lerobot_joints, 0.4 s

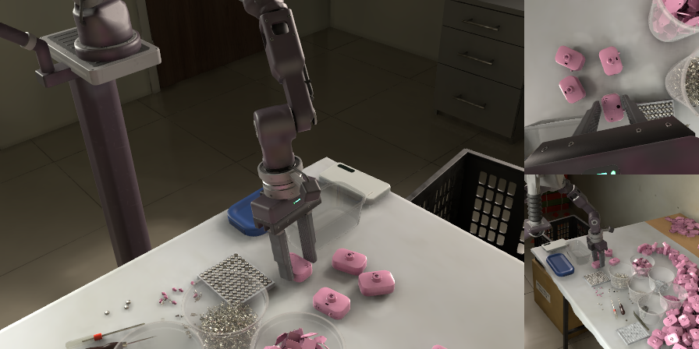R joints -23 81 -31 69 57 35 -34, 619 33 30, 17 2 -99, 9 -100 0, 48. Camera 1175 -455 710, -66 51 -56, 64 77 -6
{"j1.pos": -23.2, "j2.pos": 80.8, "j3.pos": -31.5, "j4.pos": 69.1, "j5.pos": 57.0, "j6.pos": 34.8, "j7.pos": -33.9, "grip.pos": 43}

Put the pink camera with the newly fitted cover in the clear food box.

{"j1.pos": -23.6, "j2.pos": 81.7, "j3.pos": -32.7, "j4.pos": 68.3, "j5.pos": 58.6, "j6.pos": 35.4, "j7.pos": -34.5, "grip.pos": 30}
